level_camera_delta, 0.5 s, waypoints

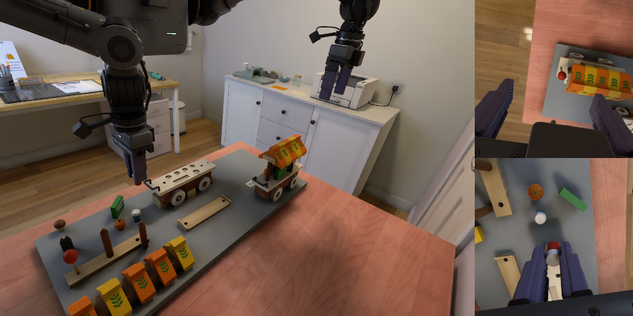R -208 342 468, 0 100 0, -74 0 68, 19. L 286 155 672, 0 100 0, -67 0 -74, 94. Base. Camera 486, 5 51 86, 100 -9 0

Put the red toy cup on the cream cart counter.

R577502596500500500482 L500500500 B500500500
